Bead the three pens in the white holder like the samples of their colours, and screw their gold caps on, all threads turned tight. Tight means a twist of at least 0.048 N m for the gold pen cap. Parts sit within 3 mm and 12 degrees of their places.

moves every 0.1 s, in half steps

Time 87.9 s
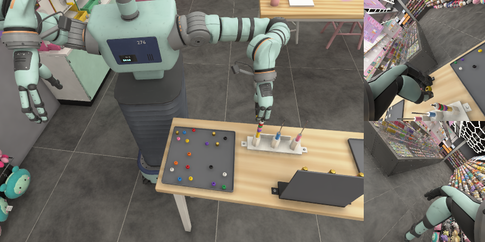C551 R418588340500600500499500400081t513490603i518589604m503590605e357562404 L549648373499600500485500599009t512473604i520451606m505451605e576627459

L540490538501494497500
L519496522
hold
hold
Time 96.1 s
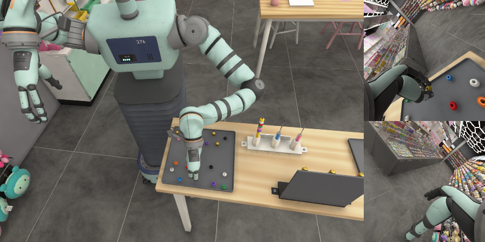C551 R418588340500600500499500400081t513490603i518589604m503590605e356561404 L494688343500600500491500600009t512472605i520451606m506450606e552655411

L570428531500494500500
L577430532500494500500
L580434533502494499500
L581438535502492499500
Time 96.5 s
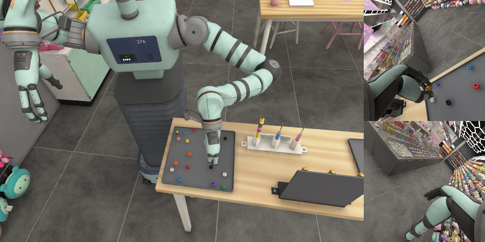C551 R418588340500600500499500400081t513490603i518589604m503590605e356561404 L510673350500600500487500599009t512472605i520451606m506450606e564642420

L583442536500492500500
L586442537500492500500e542426575
L586444537502492499500e531426576
L586446537502492499500e524422579
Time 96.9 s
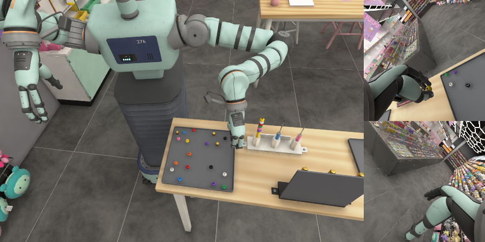C551 R418588340500600500499500400081t513490603i518589604m503590605e356561404 L529661357499600500481500598009t512472605i520451606m506450606e574625437

L584448538500494500500e514446577
L583450536500494500500e507496567
L590452537501492497500e505530562
L595462541501492497500
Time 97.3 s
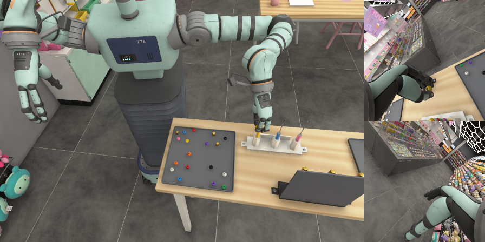C551 R418588340500600500499500400081t513490603i518589604m503590605e356561404 L548651365499600500476500597009t512472605i520451606m506450606e576622453

L592472540
L587484539502494499500
L570494531
L549502523
